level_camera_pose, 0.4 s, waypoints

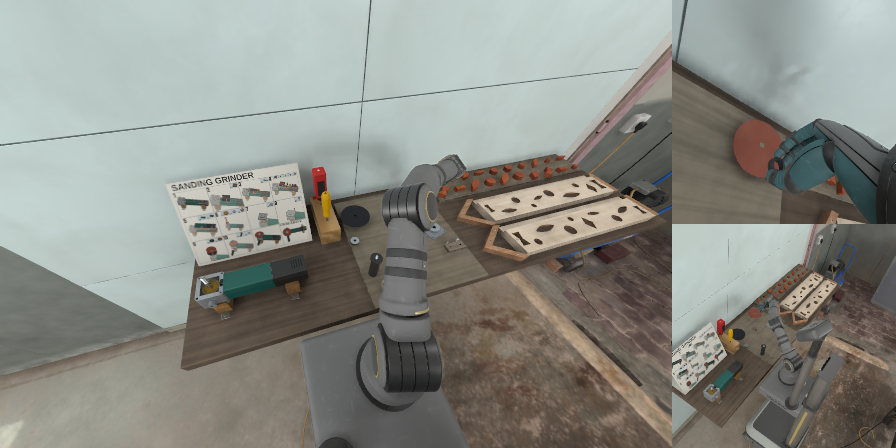R 330 574 646, 0 100 0, 11 0 99, 15, tips 13 25 104, 18 52 105, 3 52 105. Base. Camera 675, 0 76 65, 100 0 0
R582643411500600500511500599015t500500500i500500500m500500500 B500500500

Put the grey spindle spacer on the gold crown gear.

R545625400500600499498501600000t500511497i499493498m500496499
